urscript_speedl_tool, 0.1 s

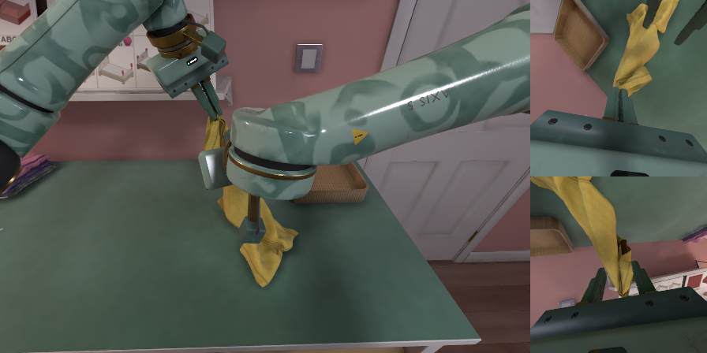R -60 214 322, -33 59 74, -91 0 -40, 45. L -100 143 422, 21 91 35, -77 38 -51, 4. Base. Head 0 36. Camera 479, 0 58 81, 100 0 0

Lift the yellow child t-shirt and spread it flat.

speedl(in_tool([0.000, 0.001, 0.000, 0.09, -0.01, 0.07]), a=5) # right
rq_move(155) # right
speedl(in_tool([-0.002, -0.002, 0.001, -0.10, -0.23, -0.55]), a=5) # left
rq_move(243) # left
set_base([0.000, 0.000, 0.00])
set_head([0.00, 0.00])
